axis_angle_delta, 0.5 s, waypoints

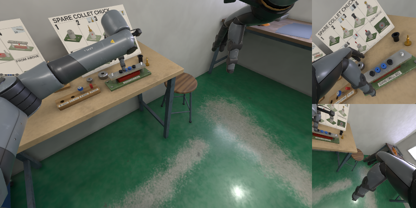R 498 -160 270, 0 0 -100, 100 0 0, 96, tips 17 -13 122, 29 106 123, 6 107 125, -18 107 121. L 710 228 111, 1 -1 -100, -75 -66 0, 96, tips 17 13 122, 29 -106 123, 6 -107 125, -13 -40 67. Base. Camera 130 5 454, 69 5 -73, 7 -100 0

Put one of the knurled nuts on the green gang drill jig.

right position: 0.0 0.0 0.0
left position: -0.7 5.4 0.0; rotation: 0.02 0.01 -1.00 8.1; gripper: 6.7; thumb: 0.0 -2.1 0.2; index: -0.2 1.8 0.2; middle: 0.0 1.4 0.0; ring: 0.0 0.0 0.0
base: 0.0 0.0 0.0
